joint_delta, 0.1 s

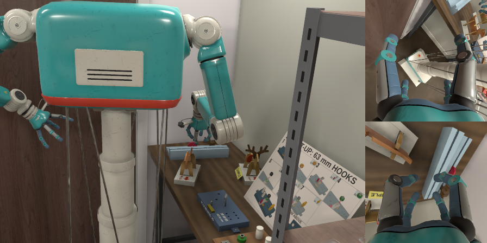R joints -16 17 -11 118 7 -80 35, 313 -316 912, 34 -4 -94, 87 -37 33, 45, tips 0 -29 123, 29 0 123, 0 29 123, -29 0 123. L joints -9 65 -39 114 -91 30 -63, 253 267 944, 23 -68 -70, 25 -66 71, 126, tips 0 73 123, 73 0 123, 0 -73 123, -73 0 123. Torso joints 674. Base. Camera -1166 -149 1519, 94 -6 -34, -5 -100 4

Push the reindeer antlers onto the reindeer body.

R530539488474518524444501t500499500i501500500m500500500r500500500 B500500500
